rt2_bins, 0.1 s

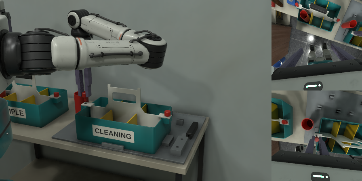R 380 -308 989, 0 0 -100, -44 -90 1, 19. L 369 -5 1147, 0 0 -100, 0 -100 0, 128. Base. Camera -713 -421 1376, 94 -6 -33, -7 -100 -2

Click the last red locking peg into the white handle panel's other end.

0 128 128 128 128 128 128 255 128 128 128 128 128 128 0 128 128 128
